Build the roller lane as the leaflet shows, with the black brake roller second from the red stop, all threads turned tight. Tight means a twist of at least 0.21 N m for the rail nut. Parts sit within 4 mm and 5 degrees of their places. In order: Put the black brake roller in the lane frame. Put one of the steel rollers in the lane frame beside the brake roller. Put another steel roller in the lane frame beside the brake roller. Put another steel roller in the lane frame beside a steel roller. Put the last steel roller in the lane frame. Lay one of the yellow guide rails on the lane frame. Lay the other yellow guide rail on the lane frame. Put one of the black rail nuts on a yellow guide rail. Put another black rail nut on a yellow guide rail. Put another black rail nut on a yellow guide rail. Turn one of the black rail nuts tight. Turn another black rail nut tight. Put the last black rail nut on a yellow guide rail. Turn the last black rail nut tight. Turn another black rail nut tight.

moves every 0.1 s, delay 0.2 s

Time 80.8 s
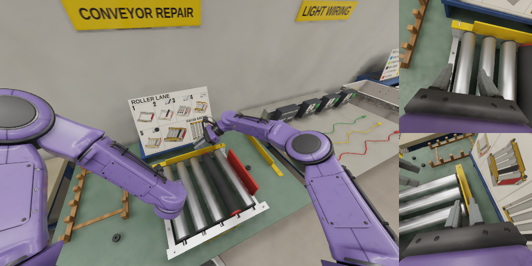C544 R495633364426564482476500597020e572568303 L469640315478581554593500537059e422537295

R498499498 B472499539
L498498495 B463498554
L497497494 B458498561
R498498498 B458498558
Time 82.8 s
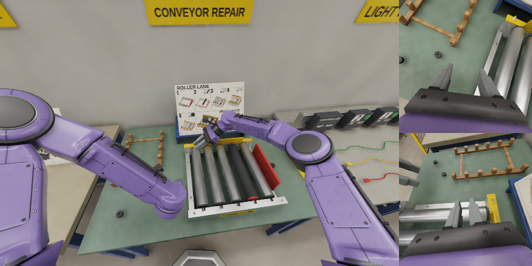C544 R495633363426564482476500597020e572568303 L469640315478581555593500537059e422537295

R521501505500508500503 L493490515502508501500
R539501509500515501500 L488481529504514501500
R556502512500520501500 L484475538505519501500
R568503515500524501500 L484476536504518501500
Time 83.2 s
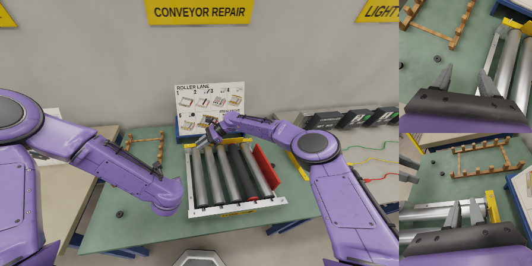C544 R500633364425564486482500598023e575567303 L468638318481580557595500531059e419536293

R572503516500526501503 L488482527503514501500
R573503516500526502500 L493490515
R574504516500526502500 L497495507502503500500
R575504516500526501500e541499473
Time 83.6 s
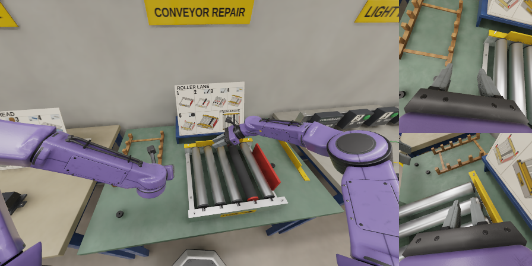C544 R523634370423563509512500599026e592562297 L463630330493577563599500512059e405533284

R575504516501527501503e537500473
R575504516501527501500e532501474
R575503516501526501500e526501477
R576503516500526501500e523503478
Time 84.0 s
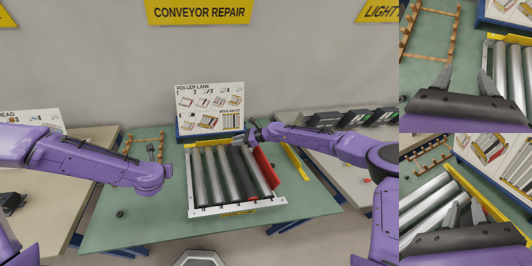C544 R550636376429561534543500590029e607561287 L462629331494577564599500510059e403533282

R576503516500526501503
R577504515501527500500
R578504515501527500500
R578504514501527500500
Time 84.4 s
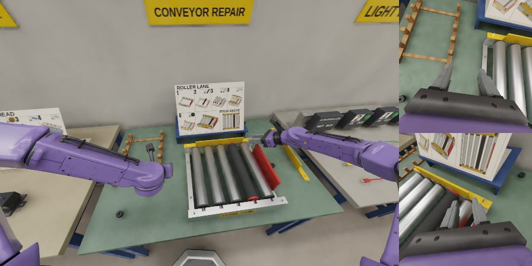C544 R578637382443560556570501571032e616562279 L462629331494577564599500510059e403533282

R578503514501527500500
R577503514502527500500
R578503514502527500503
R577504513501526500500
